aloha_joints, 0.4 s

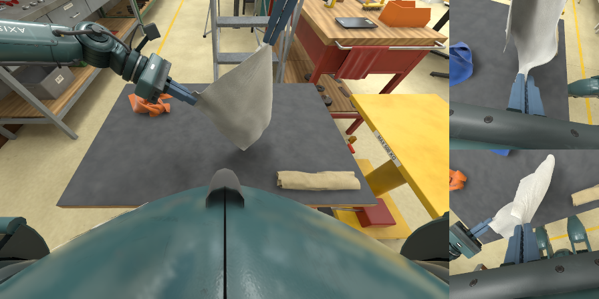R joints 129 30 -108 86 -48 84 68, 466 -89 1165, -1 27 -96, -27 -93 -25, 2. L joints 117 48 -127 104 -21 40 -76, 460 85 1024, 1 -79 -61, -100 -1 -1, 2. Torso joints 381. Base. Head 0 54. Camera 102 0 1299, 58 0 -81, 0 -100 0
[2.041, 0.836, -2.215, 1.812, -0.372, 0.701, -1.321, 0.02, 2.245, 0.525, -1.883, 1.496, -0.833, 1.462, 1.181, 0.02, 0.381, 0.000, 0.000, 0.000, 0.001, 0.950]

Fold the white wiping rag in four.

[2.167, 0.810, -2.214, 1.814, -0.571, 0.826, -1.068, 0.00, 2.280, 0.575, -1.935, 1.587, -0.801, 1.388, 1.459, 0.00, 0.381, 0.000, 0.000, 0.000, 0.002, 0.949]
